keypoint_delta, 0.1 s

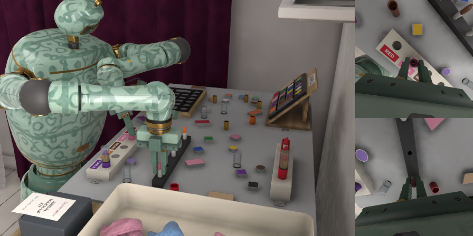R -49 546 926, 0 100 0, 98 0 -22, 12. L -153 532 1154, 25 97 6, 24 0 -97, 23. Base. Camera 590, 0 39 92, 100 0 0

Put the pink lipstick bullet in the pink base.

R500500500504500499496500501 L500502500498501505501501495 B500500500
